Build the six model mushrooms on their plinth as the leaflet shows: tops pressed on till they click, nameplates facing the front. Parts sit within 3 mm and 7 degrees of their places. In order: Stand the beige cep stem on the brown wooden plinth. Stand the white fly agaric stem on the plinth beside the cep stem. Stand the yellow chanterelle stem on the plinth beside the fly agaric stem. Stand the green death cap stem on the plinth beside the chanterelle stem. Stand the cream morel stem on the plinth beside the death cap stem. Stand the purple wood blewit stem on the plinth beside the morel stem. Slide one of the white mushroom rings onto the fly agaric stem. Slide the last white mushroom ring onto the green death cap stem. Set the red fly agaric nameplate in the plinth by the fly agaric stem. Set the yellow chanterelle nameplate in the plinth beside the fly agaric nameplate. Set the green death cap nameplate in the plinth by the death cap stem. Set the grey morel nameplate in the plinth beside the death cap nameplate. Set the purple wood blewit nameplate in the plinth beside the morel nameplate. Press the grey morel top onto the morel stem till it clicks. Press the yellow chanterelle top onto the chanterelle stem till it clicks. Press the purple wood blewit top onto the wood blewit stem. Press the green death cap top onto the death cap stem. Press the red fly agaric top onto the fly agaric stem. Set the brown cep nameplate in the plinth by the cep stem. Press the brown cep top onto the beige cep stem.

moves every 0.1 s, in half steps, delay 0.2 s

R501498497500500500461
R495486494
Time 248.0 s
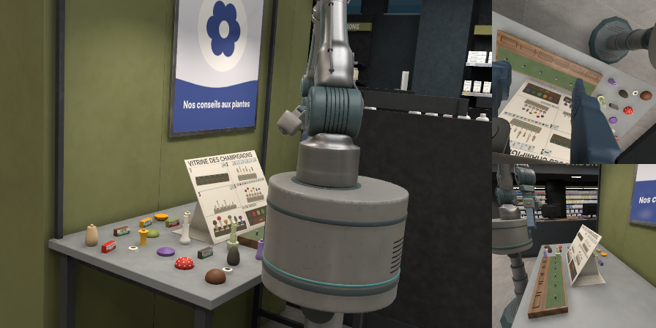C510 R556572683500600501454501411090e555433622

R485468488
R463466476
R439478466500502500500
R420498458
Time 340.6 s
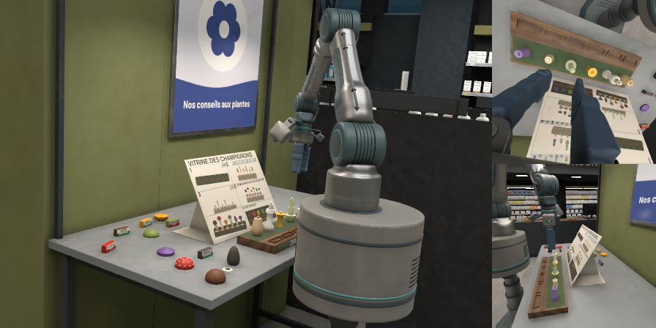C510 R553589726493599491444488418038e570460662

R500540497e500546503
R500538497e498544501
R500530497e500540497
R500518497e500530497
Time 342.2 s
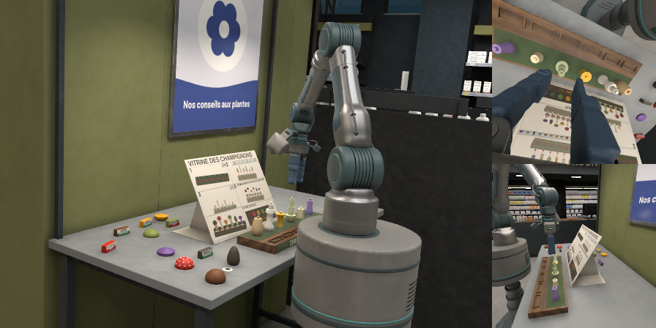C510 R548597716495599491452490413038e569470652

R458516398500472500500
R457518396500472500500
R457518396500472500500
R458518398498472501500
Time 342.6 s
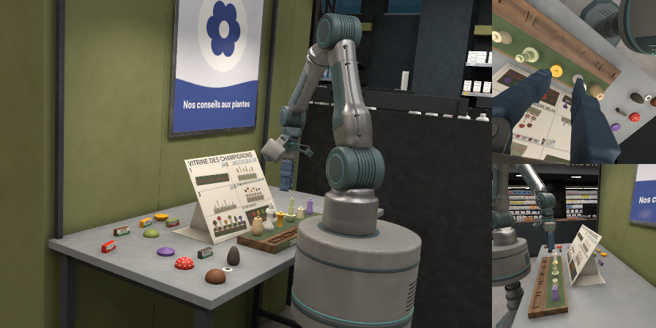C510 R539600695497600491471491405038e566465641

R456518398498472500500
R456518399498472500500
R457518397498472502500
R457518397498472502500
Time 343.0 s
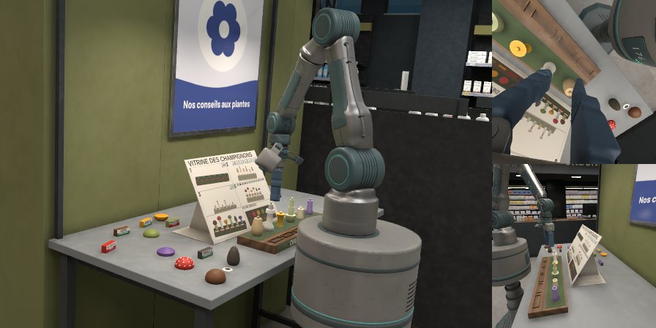C510 R530604674500600491492491401038e562463632

R457518397498472502500
R456518399498472500500
R457518399496472500500
R456518400496472501500
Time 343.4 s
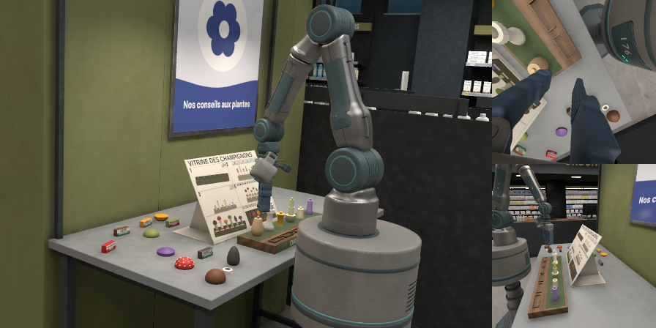C510 R520609652502600492513492401038e557463625

R457518399496472501500
R458522398496472501500
R456526400495472503500
R457536403495474502500
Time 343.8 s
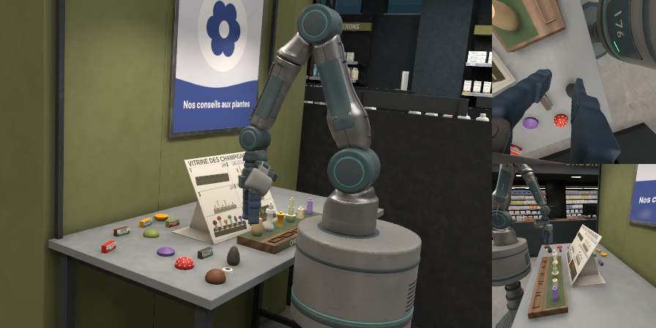C510 R512612634504600492531491405038e548464619

R459544410496474500500
R465554422496478500500
R475562440497484501500
R486558464496490503500
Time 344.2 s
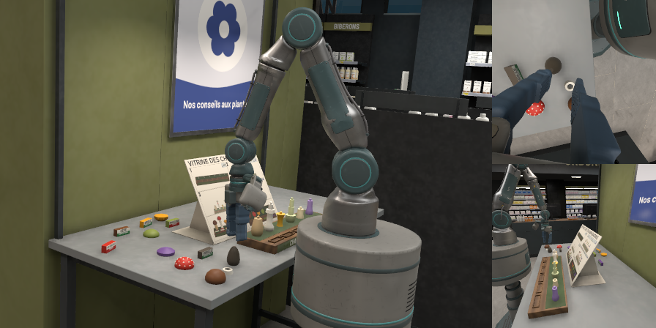C510 R503619613506599492549490413038e535469611

R493544484
R498524496
hold
hold
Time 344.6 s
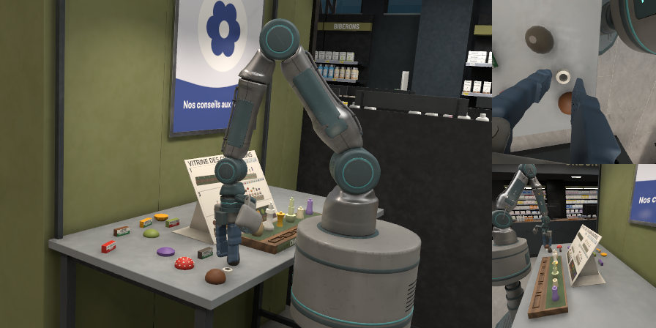C510 R498633602507599491558488420038e521477607

hold
R502498501500500500500
hold
R502506501
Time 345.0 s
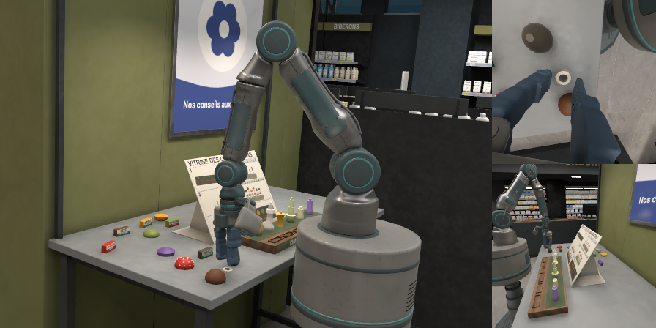C510 R498634601507599490558488420038e519478607

R501518503
R501528503
R501528503
R502524501
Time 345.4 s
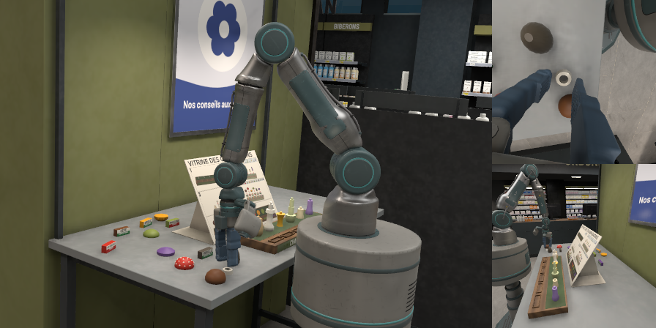C510 R498636602507599490558488420038e517479607

R503518499
R503512499
hold
hold
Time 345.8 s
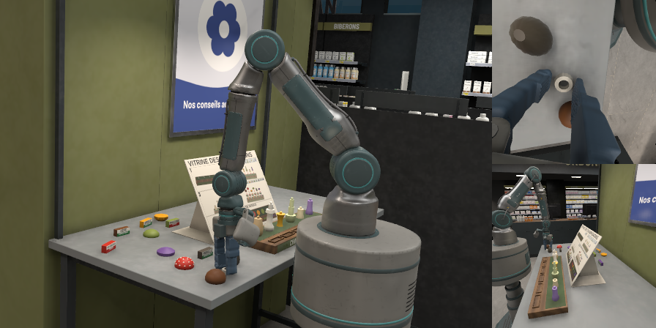C510 R498641602507599491558488420038e512484607

R503502499500500500480
hold
hold
hold
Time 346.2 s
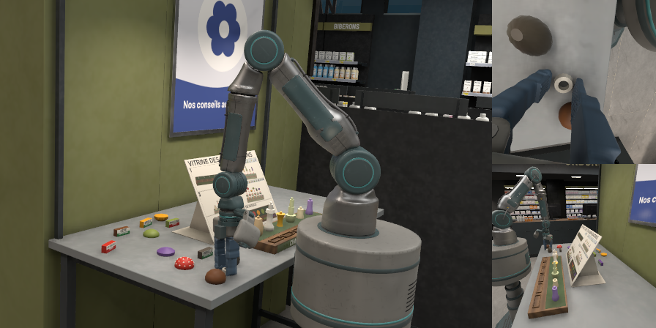C510 R498642602506599491558490419038e512484607

hold
hold
R505474503
R506446509
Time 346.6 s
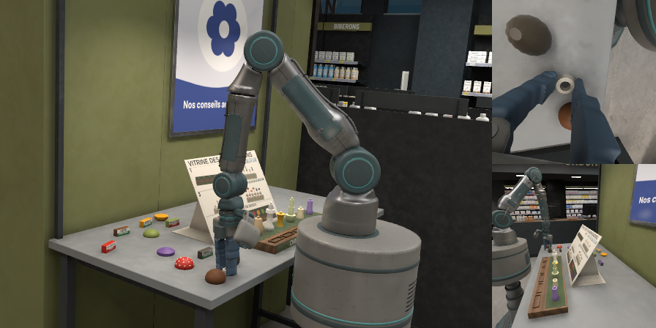C510 R498642602506599491558489419030e512484607

R511418521500506500500
R518408535500510500500
R525412555500516500500
R533422572503520499500
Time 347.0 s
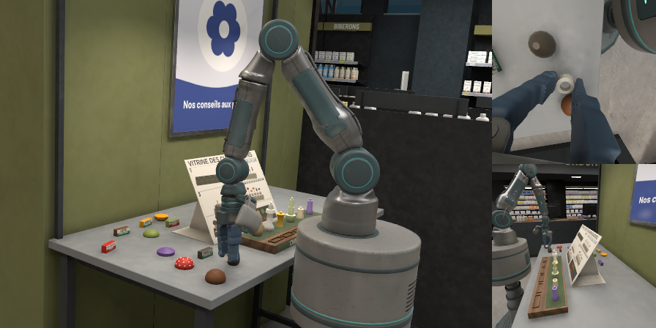C510 R499630604506599491556489418030e521476608

R538438583503524499500
R541450591503528499500
R543462599503530499500
R544472601503530499500
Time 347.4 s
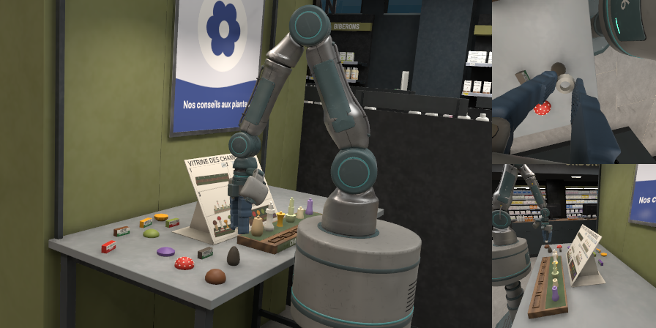C510 R505615620503599490543489410030e542465614

R547478602502528499500
R546482601503530497500
R546484602505530497500
R545486603504530499500
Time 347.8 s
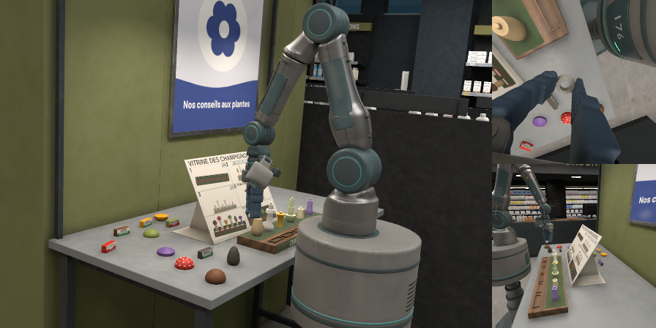C510 R514609641501599489523489403030e554462621

R545486604502530500500
R546486603502530498500
R546486602502530498500
R544484602502530498500
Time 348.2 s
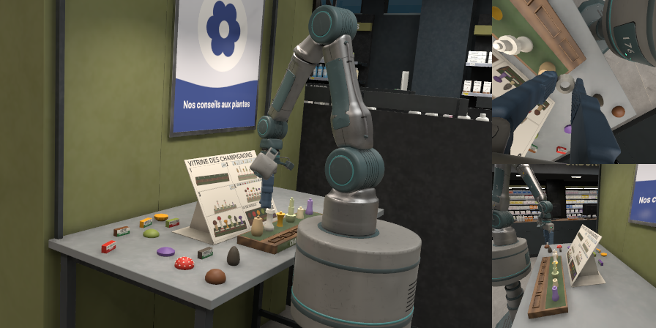C510 R523606661499599489503490401030e559463628

R546484602502530498500
R545486601502530498500
R544486602502530499500
R544486601500530500500
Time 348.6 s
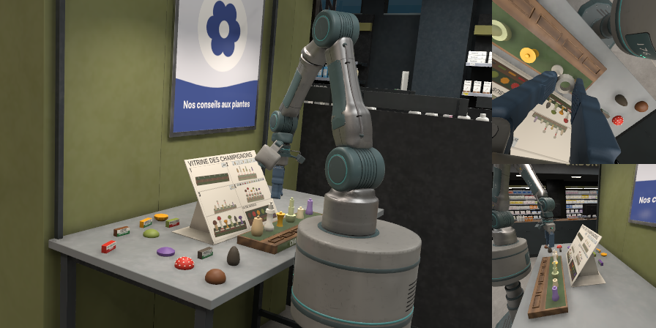C510 R533603685497599490479489403030e563464637

R544490601500530500500
R544498601500530500500
R540514592499528498500
R535530577501524497500
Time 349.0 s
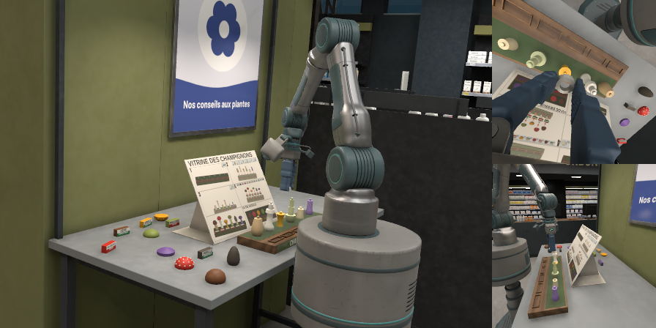C510 R543601707494599490458488410030e566468647

R522538550502516499500
R509538523
R504524505503502500500
hold
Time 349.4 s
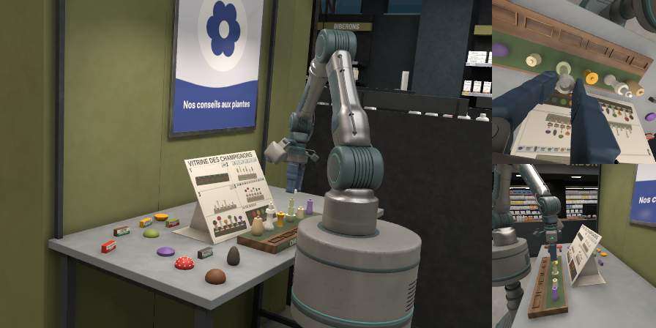C510 R549606721493599489445487417030e568475660

hold
hold
hold
R500502497
R499506496
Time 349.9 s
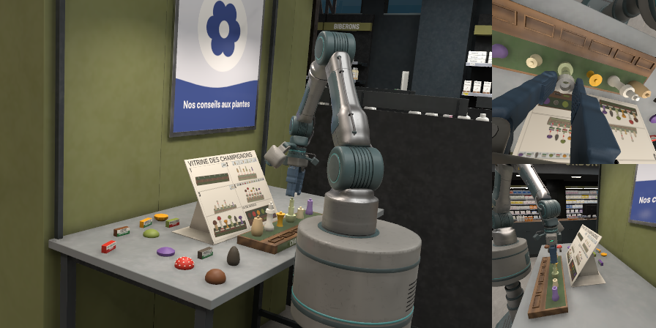C510 R549609721493599490445488418030e568476662

R499508496500500497500
R499508496
R500508497
R502510496
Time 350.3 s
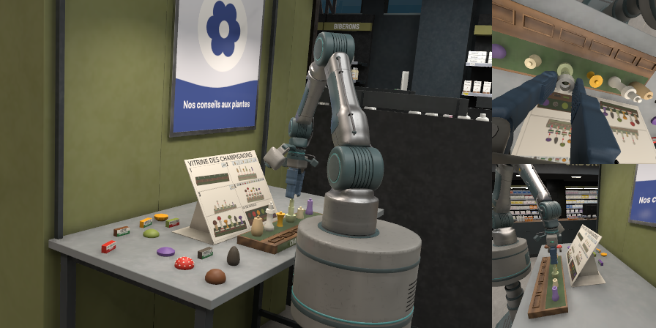C510 R549611721494599490445489417030e567477663

R503510498
R500508497
R500512497
R500516497
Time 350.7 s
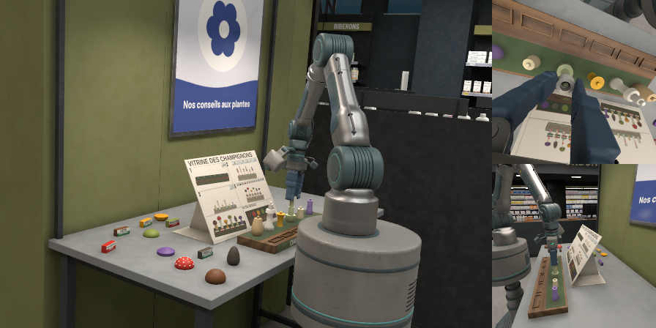C510 R549613721494599491445489417030e567478664

R500520497
R500498497500500500500
hold
hold
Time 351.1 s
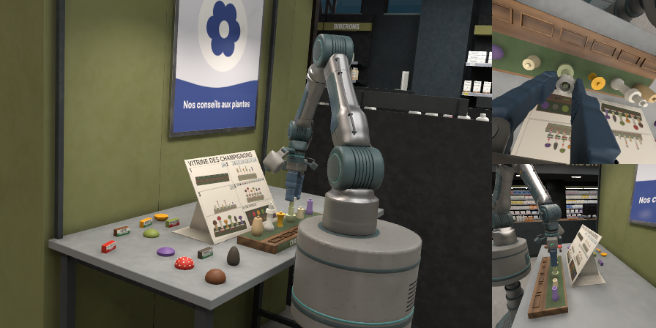C510 R549614721494599491445489417029e567478665

hold
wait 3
R502500499
R500506497
R500508497
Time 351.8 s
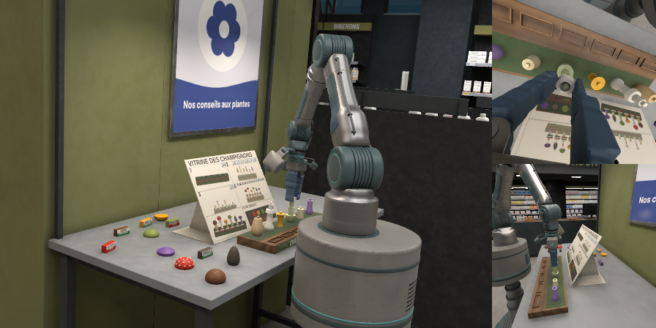C510 R549614721494599491445489417029e567478665

R500508497
R502508499
R502510496
R502510496
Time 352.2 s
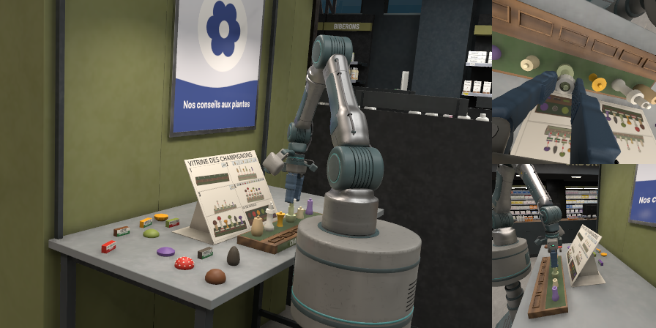C510 R549616721494599491445489417029e566479666

R500510497
R500510497
R500510497
hold
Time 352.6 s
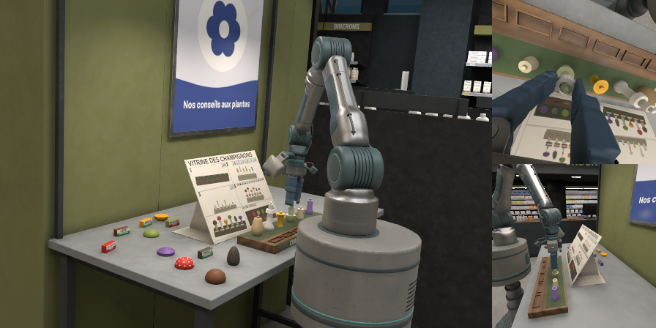C510 R549618721494599491445489417029e566480667

hold
R500498497
hold
R500498497498500501510
R500498497498500501509
